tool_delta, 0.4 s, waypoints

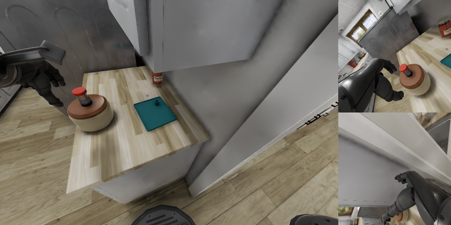R 143 -81 110, -80 2 60, 57 37 73, 96, tips 15 -12 123, 21 106 124, 4 106 125, -13 107 122, -28 104 102. L -310 212 268, -12 96 24, 42 27 -87, 62, tips 15 -8 125, 24 -85 126, 6 -85 125, -10 -41 66, -21 -39 60. Base. Camera 461, 4 72 69, 100 -6 0

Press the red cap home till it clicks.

R500501500500500500500 L497513494503500500501t500500500i500500500m500500500r500500499l501500499 B500500500
